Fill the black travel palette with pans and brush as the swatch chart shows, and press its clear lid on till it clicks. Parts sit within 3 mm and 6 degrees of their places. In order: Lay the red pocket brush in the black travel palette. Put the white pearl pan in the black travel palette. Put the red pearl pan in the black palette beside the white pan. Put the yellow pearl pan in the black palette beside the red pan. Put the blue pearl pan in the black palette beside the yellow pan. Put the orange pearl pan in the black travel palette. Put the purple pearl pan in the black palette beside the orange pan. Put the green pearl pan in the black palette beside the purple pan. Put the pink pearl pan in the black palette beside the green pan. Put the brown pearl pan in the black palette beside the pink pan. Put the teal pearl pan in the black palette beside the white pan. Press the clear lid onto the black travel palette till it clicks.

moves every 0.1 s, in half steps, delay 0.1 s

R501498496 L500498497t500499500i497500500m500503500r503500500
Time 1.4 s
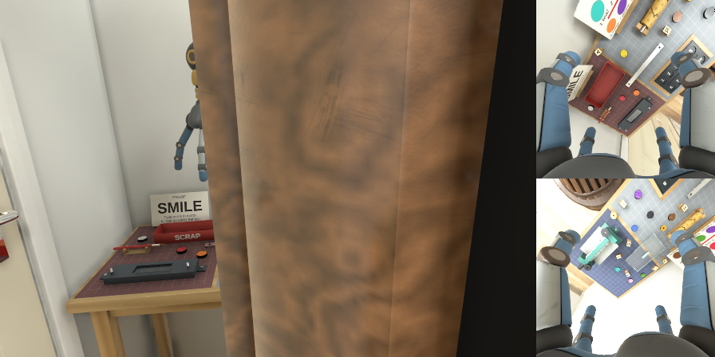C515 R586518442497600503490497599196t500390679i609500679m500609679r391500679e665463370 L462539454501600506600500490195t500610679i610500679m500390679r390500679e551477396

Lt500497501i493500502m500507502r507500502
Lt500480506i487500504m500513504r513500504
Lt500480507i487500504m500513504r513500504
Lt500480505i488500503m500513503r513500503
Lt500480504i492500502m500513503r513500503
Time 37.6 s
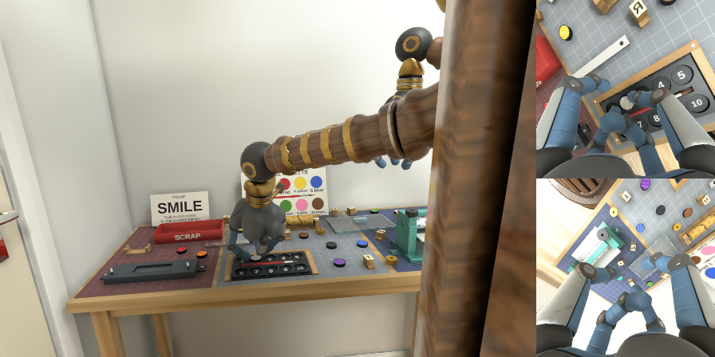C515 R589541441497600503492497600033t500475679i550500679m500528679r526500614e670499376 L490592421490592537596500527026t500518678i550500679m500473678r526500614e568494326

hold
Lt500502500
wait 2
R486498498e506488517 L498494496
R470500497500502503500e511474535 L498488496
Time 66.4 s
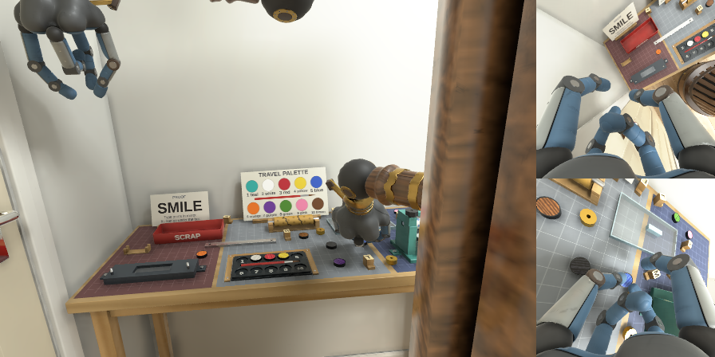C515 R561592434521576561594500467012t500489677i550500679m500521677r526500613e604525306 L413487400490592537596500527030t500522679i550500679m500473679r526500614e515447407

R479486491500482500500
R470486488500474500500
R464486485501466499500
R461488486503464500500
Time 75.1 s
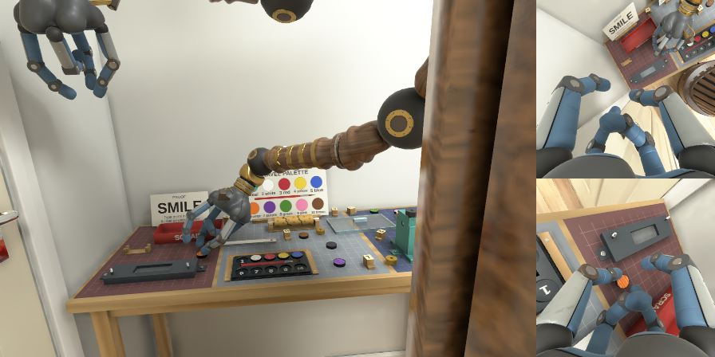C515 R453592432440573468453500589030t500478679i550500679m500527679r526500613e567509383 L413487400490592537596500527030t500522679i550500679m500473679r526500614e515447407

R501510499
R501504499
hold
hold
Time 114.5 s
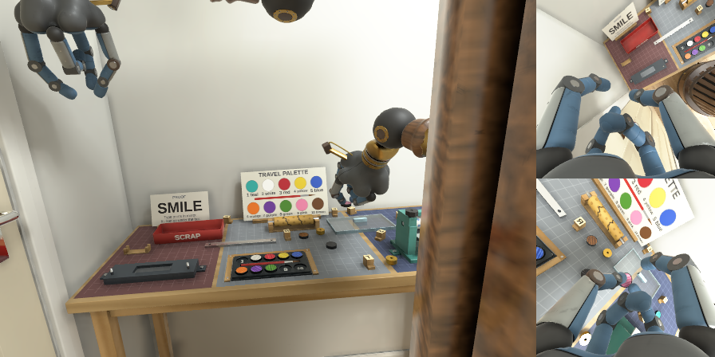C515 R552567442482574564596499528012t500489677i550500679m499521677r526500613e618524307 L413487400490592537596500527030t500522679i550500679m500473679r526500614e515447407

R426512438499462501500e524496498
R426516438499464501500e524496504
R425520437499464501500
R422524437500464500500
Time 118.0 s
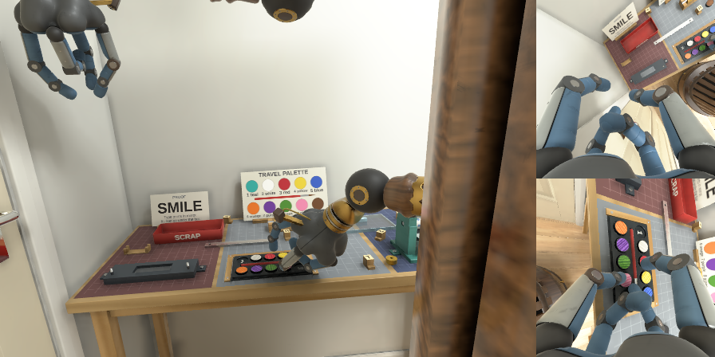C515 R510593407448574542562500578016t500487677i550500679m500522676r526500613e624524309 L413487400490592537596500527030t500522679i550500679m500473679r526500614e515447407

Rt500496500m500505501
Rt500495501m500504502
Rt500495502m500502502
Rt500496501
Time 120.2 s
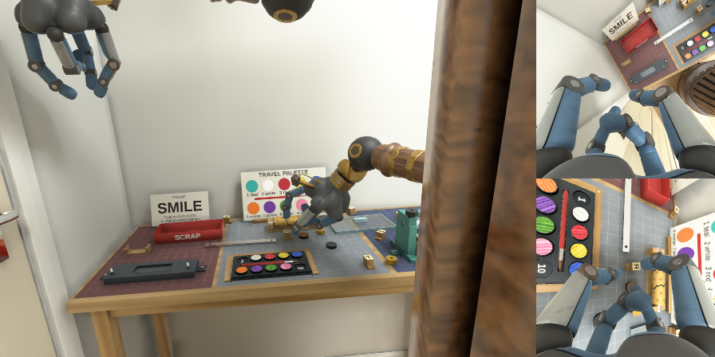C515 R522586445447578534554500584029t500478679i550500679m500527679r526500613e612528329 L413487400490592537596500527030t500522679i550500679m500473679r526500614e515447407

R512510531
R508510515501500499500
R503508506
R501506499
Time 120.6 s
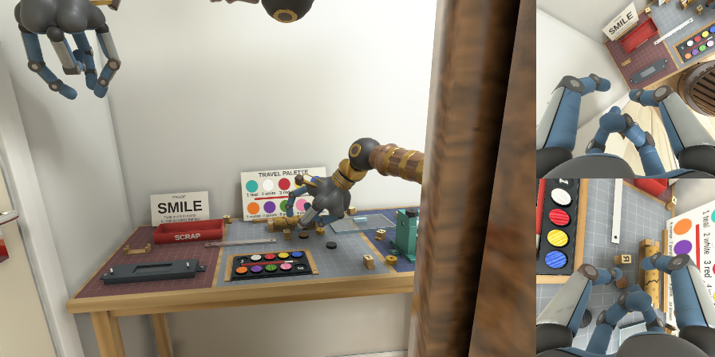C515 R524588451447578533553500585029t500478679i550500679m500527679r526500613e608528335 L413487400490592537596500527030t500522679i550500679m500473679r526500614e515447407

hold
R501502499
hold
hold
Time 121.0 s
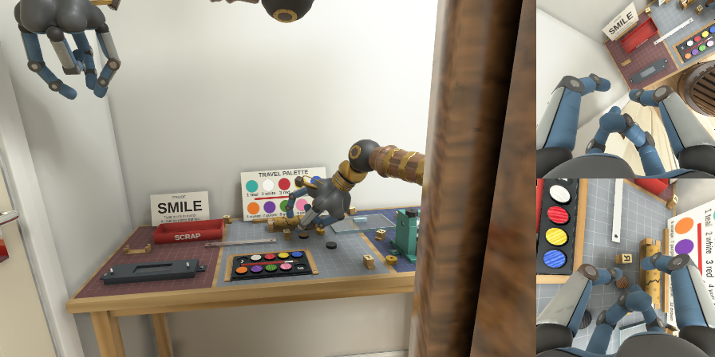C515 R524589451448578533554500584029t500478679i550500679m500527679r526500613e608528334 L413487400490592537596500527030t500522679i550500679m500473679r526500614e515447407

hold
R503508497
R506518500
R506520500
R503514500
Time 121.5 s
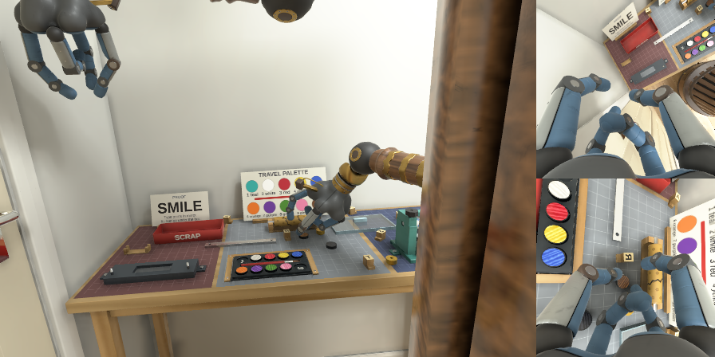C515 R525591451448578533554500584029t500478679i550500679m500527679r526500613e608528335 L413487400490592537596500527030t500522679i550500679m500473679r526500614e515447407

R501510499
R501504499
R501500499
hold
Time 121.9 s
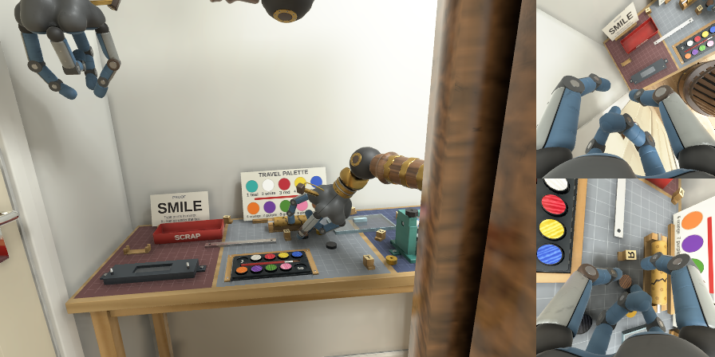C515 R525594452448578533554500584029t500478679i550500679m500527679r526500613e608528335 L413487400490592537596500527030t500522679i550500679m500473679r526500614e515447407

hold
Rt500505499m500497500
Rm500494497
Rt500505499
Rt500505499m500494497
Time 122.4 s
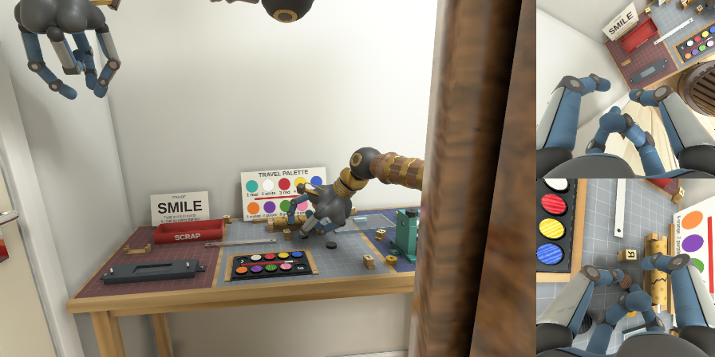C515 R525594452448578533554500584021t500482678i550500679m500523677r526500613e608528335 L413487400490592537596500527030t500522679i550500679m500473679r526500614e515447407

Rt500505499m500495498
Rt500505499
Rt500505499m500496498
Rt500505499m500495498
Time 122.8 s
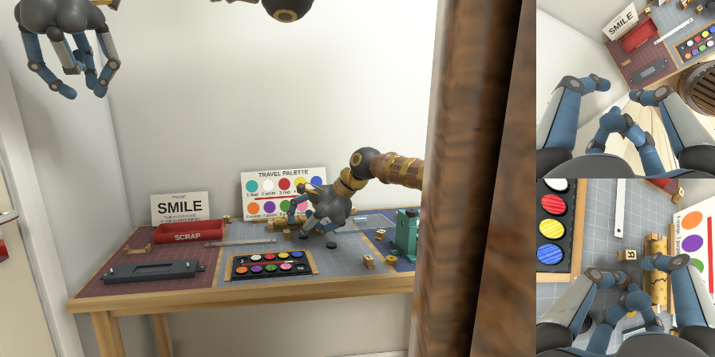C515 R525594452448578533554500584013t500487677i550500679m500519676r526500613e608528335 L413487400490592537596500527030t500522679i550500679m500473679r526500614e515447407

Rt500505498
Rt500506497
hold
hold
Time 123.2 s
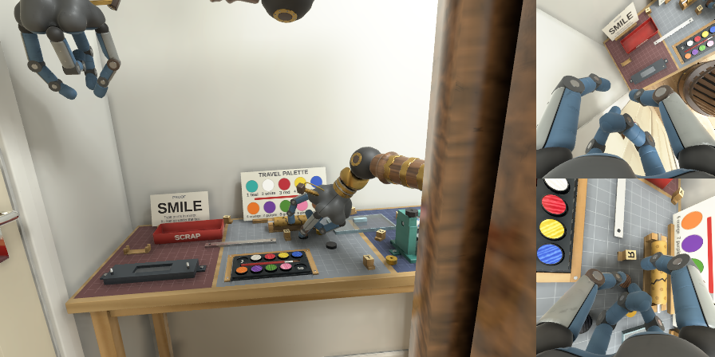C515 R525594452448578533554500584013t500488678i550500679m500520676r526500613e608528335 L413487400490592537596500527030t500522679i550500679m500473679r526500614e515447407

hold
R501498499
R501494499
R500490497
R500484497
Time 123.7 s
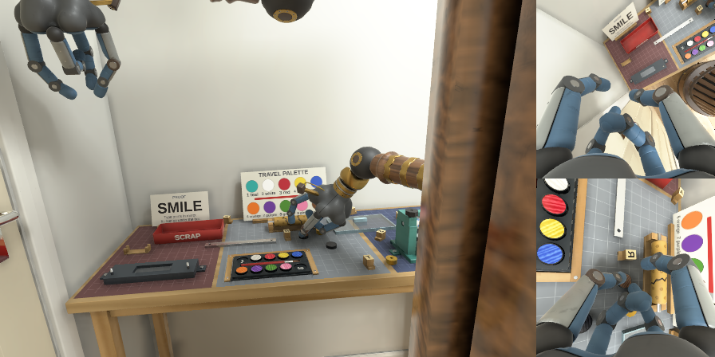C515 R525593452448578533554500584013t500488678i550500679m500520677r526500613e608528335 L413487400490592537596500527030t500522679i550500679m500473679r526500614e515447407

R498478493
R497472477
R493468461
R488472437
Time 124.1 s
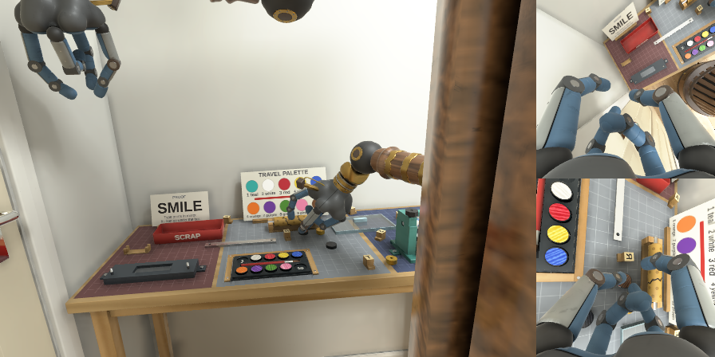C515 R525589450448578533554500584013t500489678i550500679m500520677r526500613e609528333 L413487400490592537596500527030t500522679i550500679m500473679r526500614e515447407

R485478414
R483486401e544494448
R482494400
R483502401
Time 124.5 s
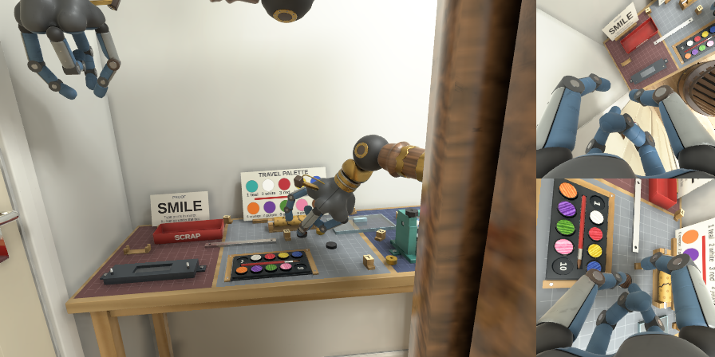C515 R522584433448578534554500584013t500489678i550500679m500520677r526500613e617527322 L413487400490592537596500527030t500522679i550500679m500473679r526500614e515447407

R483508407
R485512423
R488512442
R493512463
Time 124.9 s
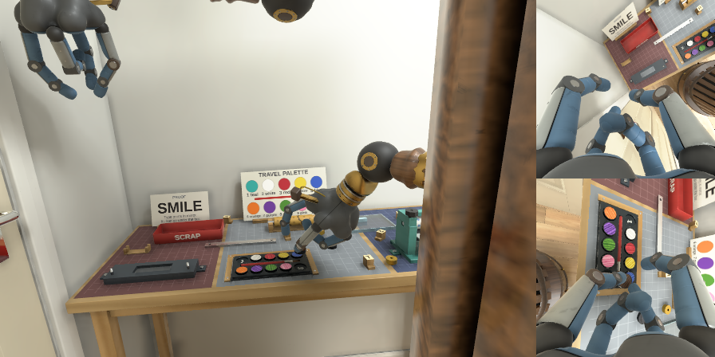C515 R519586413448578534554499584013t500489678i550500679m500520677r526500613e625525312 L413487400490592537596500527030t500522679i550500679m500473679r526500614e515447407

R498512482
R500510492
R501508496
hold
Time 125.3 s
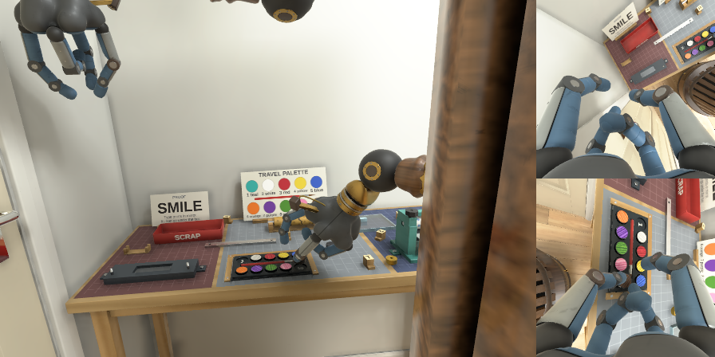C515 R518588408448578534554500584013t500489678i550500679m500520677r526500613e626524309 L413487400490592537596500527030t500522679i550500679m500473679r526500614e515447407

R501502499
hold
hold
hold
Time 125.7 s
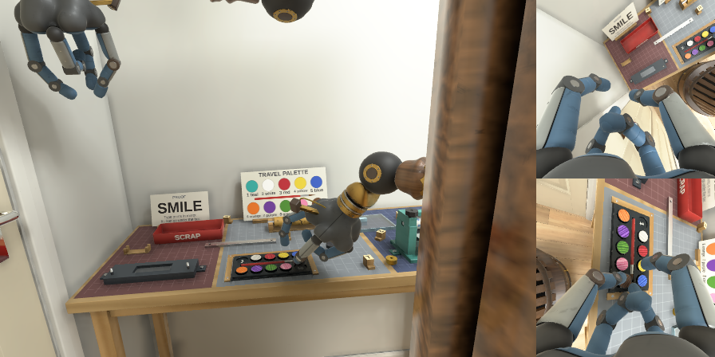C515 R518589408448578533554500584013t500489678i550500679m500520677r526500613e626524309 L413487400490592537596500527030t500522679i550500679m500473679r526500614e515447407

R501502499
R503506497
R503510497
R501510499
R501508499
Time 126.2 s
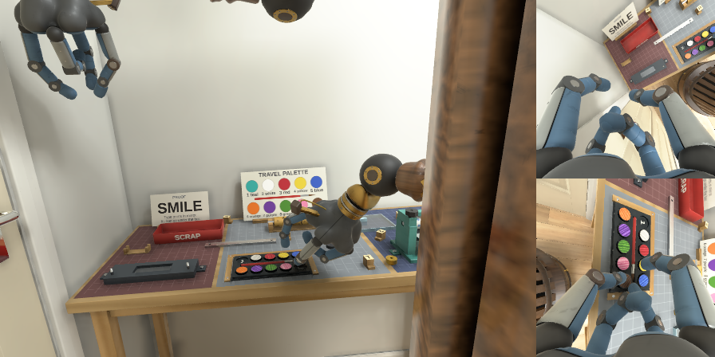C515 R518591408448578533554500584013t500489678i550500679m500520677r526500613e626524309 L413487400490592537596500527030t500522679i550500679m500473679r526500614e515447407

R500506497
R500504497
R501502499
hold
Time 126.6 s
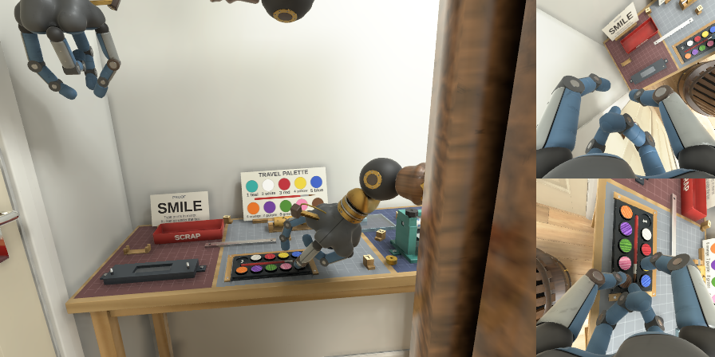C515 R518592408448578533554500584013t500489678i550500679m500520677r526500613e626524309 L413487400490592537596500527030t500522679i550500679m500473679r526500614e515447407

hold
Rt500496500m500503500
hold
hold
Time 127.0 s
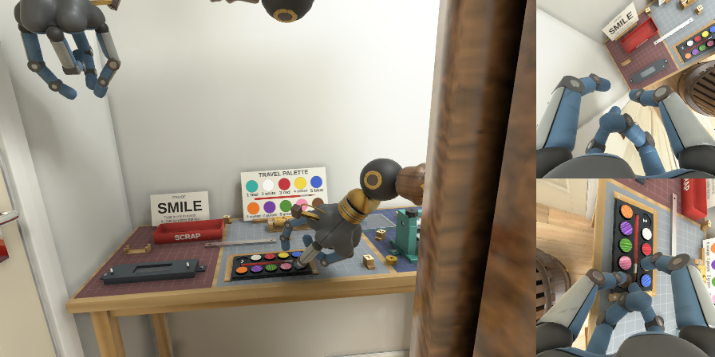C515 R518592408448578533554500584013t500488677i550500679m500520676r526500613e626524309 L413487400490592537596500527030t500522679i550500679m500473679r526500614e515447407

Rt500496500m500503500
Rt500496500m500505502
Rt500495501
Rt500495502m500502502
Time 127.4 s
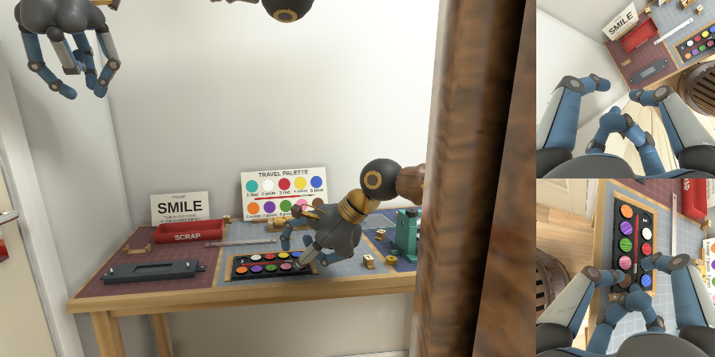C515 R518592408448578533554500584022t500483677i550500679m500524677r526500613e626524309 L413487400490592537596500527030t500522679i550500679m500473679r526500614e515447407

Rt500497501m500501501
hold
hold
R500496497
R500490497
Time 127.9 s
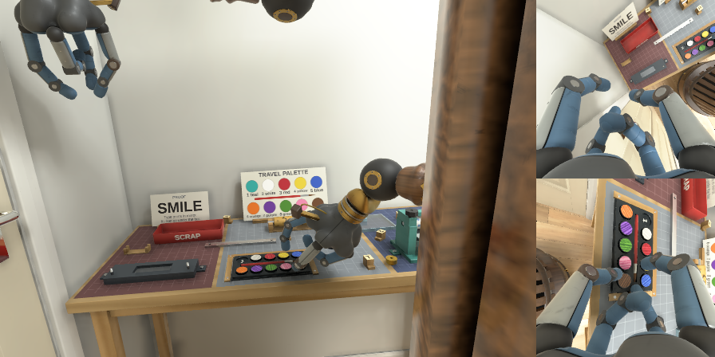C515 R518592408448578533554500584030t500478679i550500679m500527679r526500613e626524309 L413487400490592537596500527030t500522679i550500679m500473679r526500614e515447407

R501480499
R503470500
R509454503500498500500
R517438508500496500500
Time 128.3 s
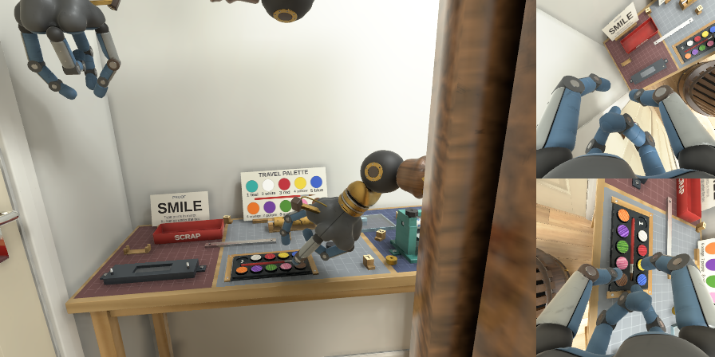C515 R519587408447578533553500584030t500478679i550500679m500527679r526500613e627524309 L413487400490592537596500527030t500522679i550500679m500473679r526500614e515447407

R534426519499492499500e510500510
R553422528499486499500
R566428535499482499500
R573436539499482499500
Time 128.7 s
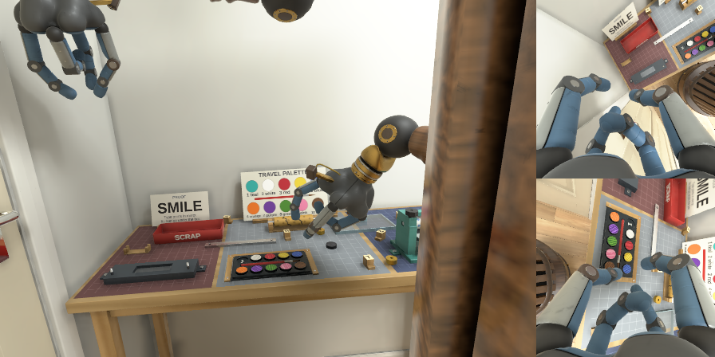C515 R528572413446579529547500588030t500478679i550500679m500527679r526500613e629523309 L413487400490592537596500527030t500522679i550500679m500473679r526500614e515447407

R579444542499482499500
R583454543500480497500
R586462546500478497500
R588466547500478497500
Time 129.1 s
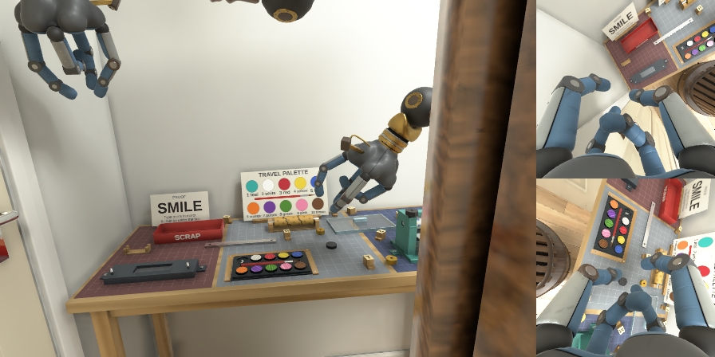C515 R545560422443580521533500594030t500478679i550500679m500527679r526500613e628524313 L413487400490592537596500527030t500522679i550500679m500473679r526500614e515447407

R589472548497480497500
R592478548497480497500
R593486550498478496500
R593490550498478496500
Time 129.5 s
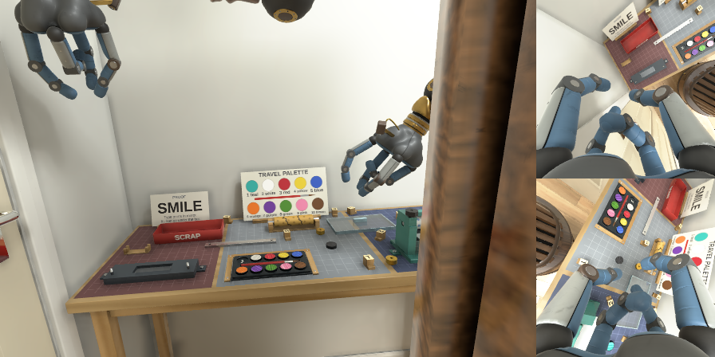C515 R564555432442580511518500598030t500478679i550500679m500527679r526500613e621527324 L413487400490592537596500527030t500522679i550500679m500473679r526500614e515447407

R592496548498478496500
R586502546500480497500
R555502530500488497500
R524502512
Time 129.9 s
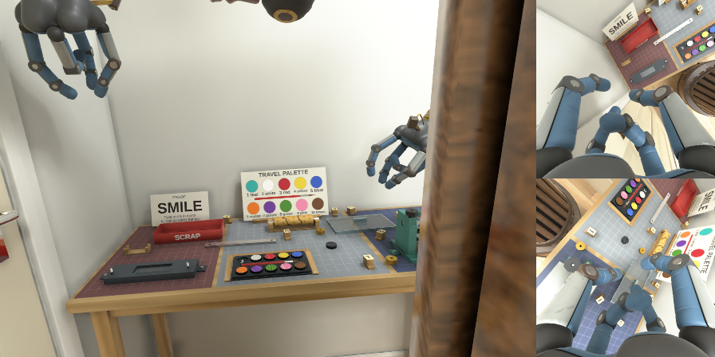C515 R583555442441581502503500600030t500478679i550500679m500527679r526500613e611528341 L413487400490592537596500527030t500522679i550500679m500473679r526500614e515447407

R509500503500498497500
R507500501
R507500501
R507502501
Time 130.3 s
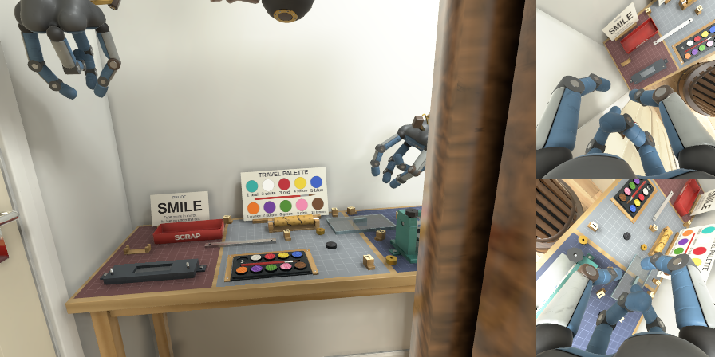C515 R585555444442582501501500600030t500478679i550500679m500527679r526500613e609528345 L413487400490592537596500527030t500522679i550500679m500473679r526500614e515447407

R506502503500498500500
R504500504
R506500503
R504500501501498499500
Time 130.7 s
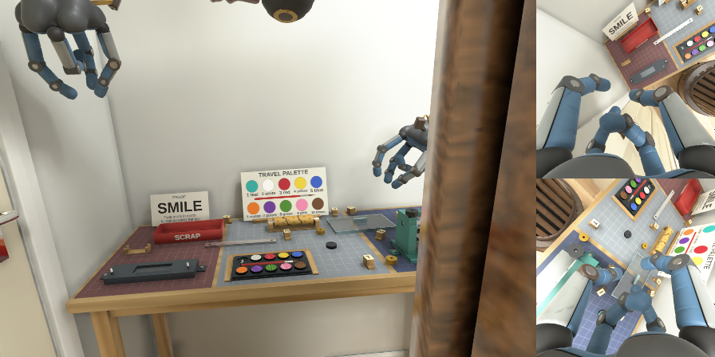C515 R587555445442582500500500600030t500478679i550500679m500527679r526500613e608528346 L413487400490592537596500527030t500522679i550500679m500473679r526500614e515447407

R507500501e503500511
R509500503e506500511
R511500503499498499500e509498514
R510498504e509498514
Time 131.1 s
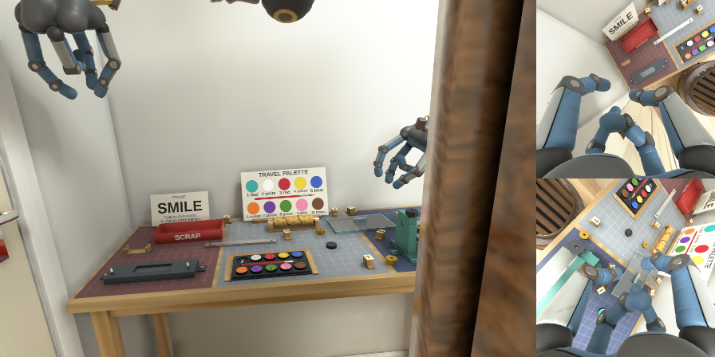C515 R588556445443582500499500600030t500478679i550500679m500527679r526500613e608528347 L413487400490592537596500527030t500522679i550500679m500473679r526500614e515447407

R510500504500498500500e512498514
R510500504500498500500e513498512
R513500504e513498512
R514502502500498500500e514498511
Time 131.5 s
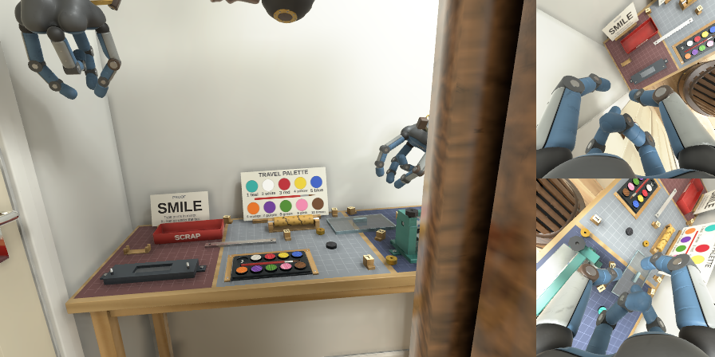C515 R589556446443582499498500600030t500478679i550500679m500527679r526500613e609527349 L413487400490592537596500527030t500522679i550500679m500473679r526500614e515447407

R513502501e514498511
R510500501500498500500e513498510
R507500504e512498511
R506500503501498499500e510498510
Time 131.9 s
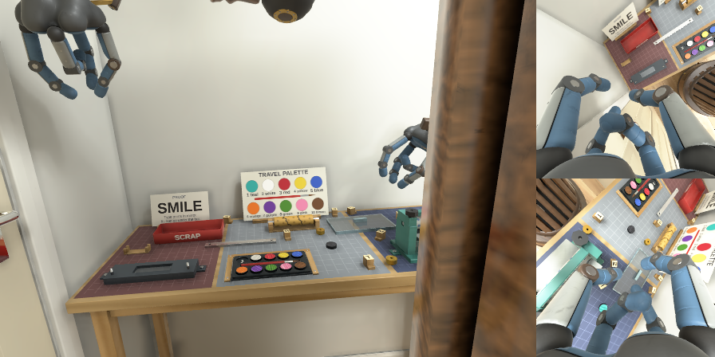C515 R592556447443582498497500600030t500478679i550500679m500527679r526500613e612527350 L413487400490592537596500527030t500522679i550500679m500473679r526500614e515447407

R507500501e512498508
R507500501500498500500
R521508509500494500500
R552524524500490500500e541490538
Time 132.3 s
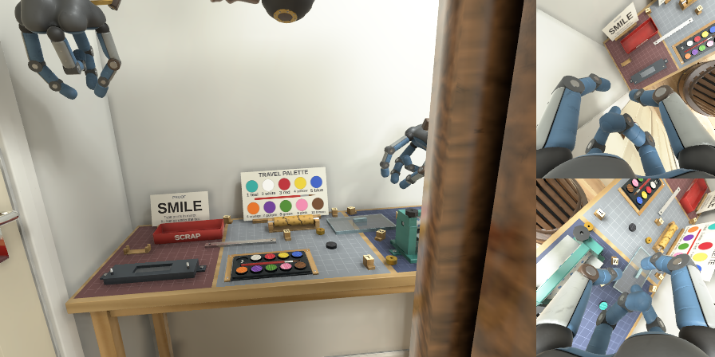C515 R594557448443582497495500600030t500478679i550500679m500527679r526500613e614527351 L413487400490592537596500527030t500522679i550500679m500473679r526500614e515447407

R575542537501486499500
R579556539500486497500
R563568532500490497500
R549578524501494499500
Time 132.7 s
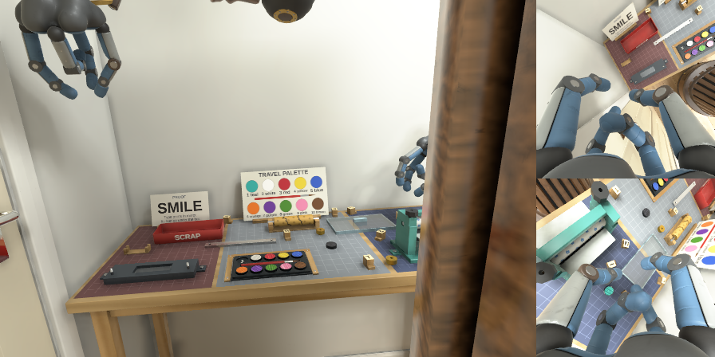C515 R609568456444583491485501599030t500478679i550500679m500527679r526500613e623524360 L414487400490592537596500527030t500522679i550500679m500473679r526500614e515447407

R534578516
R520568508
R507554501
R501536499
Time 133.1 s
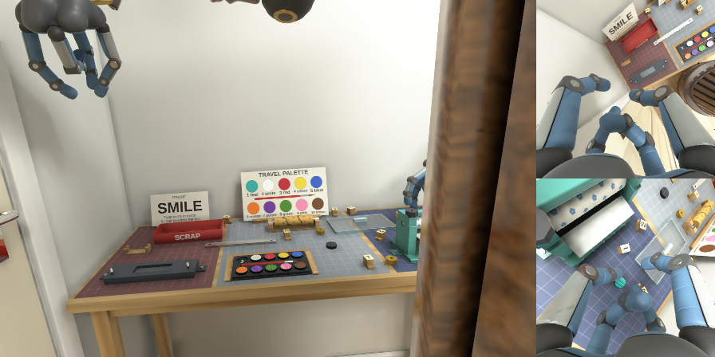C515 R615584460444582490483500599030t500478679i550500679m500527679r526500613e628522366 L414487400490592537596500527030t500522679i550500679m500473679r526500614e515447407

R499520499
R499510499
R497506497
hold
